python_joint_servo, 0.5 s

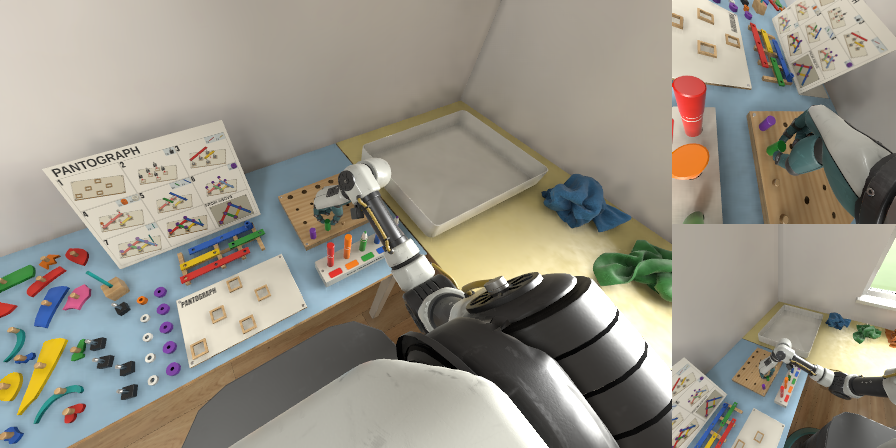R joints 14 18 101 46 -86 -43, 474 -243 69, 0 1 -100, 63 77 0, 5, tips 15 33 124, 15 62 125, 6 44 73, -10 40 65, -21 39 58. Torso joints 361. Base. Head -29 54. Camera 69 -39 702, 50 -28 -82, -48 -88 1
arm.servo_j([0.243, 0.320, 1.756, 0.799, -1.493, -0.745])
arm.gripper.move(0.005)
arm.move_thumb(0.015, 0.033, 0.124)
arm.move_index(0.015, 0.062, 0.125)
arm.move_middle(0.006, 0.044, 0.073)
arm.move_ring(-0.010, 0.040, 0.065)
arm.move_little(-0.021, 0.039, 0.058)
torso.move(0.361)
base.move(0.000, 0.000, 0.000)
head.move(-0.503, 0.934)

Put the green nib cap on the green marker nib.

arm.servo_j([0.208, 0.615, 1.983, 1.198, -1.633, -0.761])
arm.gripper.move(0.000)
arm.move_thumb(0.016, 0.044, 0.121)
arm.move_index(0.017, 0.052, 0.122)
arm.move_middle(0.006, 0.044, 0.067)
arm.move_ring(-0.010, 0.040, 0.059)
arm.move_little(-0.020, 0.039, 0.055)
head.move(-0.503, 0.932)
